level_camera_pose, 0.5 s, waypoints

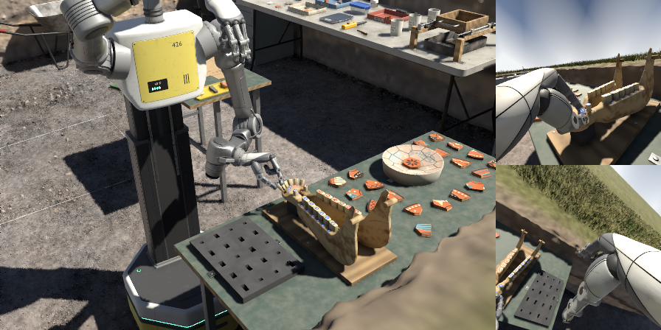R -58 451 1336, 0 100 0, 48 0 -88, 104, tips 9 -10 133, 25 112 135, 7 113 135, -11 113 131. L 55 946 1435, 52 71 -48, -85 50 -18, 2, tips 16 -37 134, 17 -60 135, 7 -49 68, -11 -47 60. Base. Camera 1055, -2 52 85, 100 5 0
R486613584500600500548500412104t500500500i500500500m500500500r500500500 L514736609552571452415550482002t500500500i500500500m500500500r500500500 B500500500

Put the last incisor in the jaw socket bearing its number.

L516740610552571452415548480000t501484494i503515494r500501500
